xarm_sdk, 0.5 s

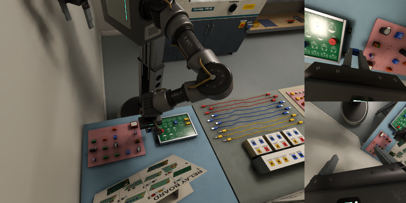R 355 61 513, 0 0 -100, -34 94 0, 110. L 306 463 73, 0 0 -100, 90 -44 0, 18. Camera 560 717 813, -43 -42 -80, -74 67 5
right.set_servo_cartesian([355.3, 60.7, 513.1, -180.0, 0.0, -160.1])
right.set_gripper_position(850)
left.set_servo_cartesian([306.1, 463.0, 72.5, 179.9, -0.2, 63.9])
left.set_gripper_position(140)

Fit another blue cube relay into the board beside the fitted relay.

right.set_servo_cartesian([355.3, 60.9, 513.3, -179.9, 0.0, -160.2])
left.set_servo_cartesian([220.7, 488.3, 71.8, 180.0, -0.1, 5.2])
left.set_gripper_position(109)
